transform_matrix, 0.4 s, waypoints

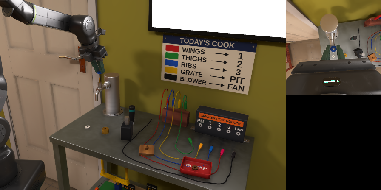R 486 -287 258, 36 -18 -91, -45 -89 0, 21. Camera -612 -515 596, 92 3 -38, 4 -100 1
matrix: 0.816 -0.451 0.361 0.486 -0.412 -0.893 -0.184 -0.287 0.405 0.002 -0.914 0.258; gripper: 0.021

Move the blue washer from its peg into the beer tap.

matrix: 0.822 -0.438 0.364 0.492 -0.400 -0.899 -0.177 -0.282 0.405 0.000 -0.914 0.240; gripper: 0.016
